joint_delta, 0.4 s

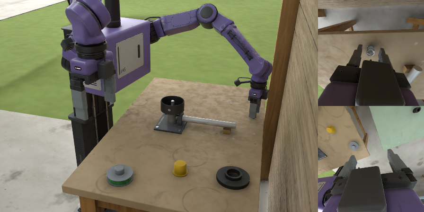R joints 158 9 -49 73 43 -103 -18, 415 -568 1228, 0 0 -100, 0 -100 0, 94. L joints 113 19 29 69 -24 -66 39, 612 243 889, 0 0 -100, 0 -100 0, 50. Torso joints 764. Base. Camera 899 -1123 1583, -44 78 -44, 87 49 0

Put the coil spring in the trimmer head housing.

L499500500498501499500450 B500500500
